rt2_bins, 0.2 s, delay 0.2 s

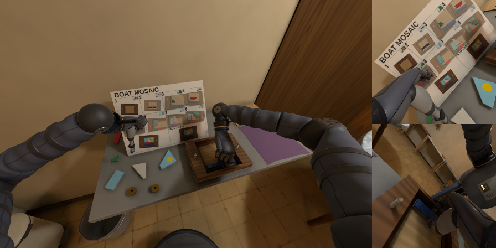R 417 -158 33, -28 18 -94, -94 -26 23, 9, tips 15 31 124, 15 65 125, 6 45 62, -10 43 56, -22 41 51. L 472 202 131, 0 0 -100, -100 0 0, 96, tips 15 12 123, 21 -106 124, 4 -106 125, -12 -107 122, -28 -104 102. Base. Camera 133 0 522, 73 0 -68, -1 -100 0

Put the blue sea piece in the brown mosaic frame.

0 128 128 128 128 128 128 220 128 128 128 128 127 128 128 128 128 128 128 128 128 128 128 128 128 128 128 128 128 0 128 128 128 128 128 128 128 128 128 128 128 128 128 128 128 128 128 128
